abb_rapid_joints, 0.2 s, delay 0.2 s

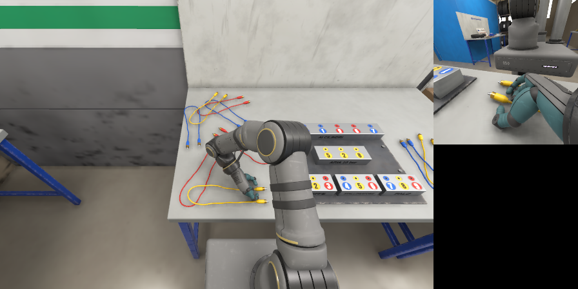R joints -2 52 25 96 -33 96 -119, 348 11 0, 0 -75 -67, -100 1 -1, 18, tips 14 18 91, 14 61 91, 5 36 62. Torso joints 523. Base. Head 0 50. Camera 17 159 651, 64 0 -77, 0 -100 0
MoveAbsJ [-2.1,52.0,24.5,96.3,-32.5,96.3,-118.8], vmax, fine, tool0;
g_MoveTo 18.0;
Set_thumb [13.9,18.1,90.8];
Set_index [14.0,60.9,91.2];
Set_middle [5.4,36.3,62.3];
Set_torso [523.2];
Set_base [0.0,0.0,0.0];
Set_head [0.0,50.0];

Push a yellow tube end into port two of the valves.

MoveAbsJ [-2.1,52.1,24.5,96.3,-32.6,96.3,-118.7], vmax, fine, tool0;
g_MoveTo 11.0;
Set_thumb [13.9,23.1,90.8];
Set_index [14.0,55.9,92.2];
Set_middle [4.5,36.4,62.6];
Set_base [0.0,-0.1,0.0];
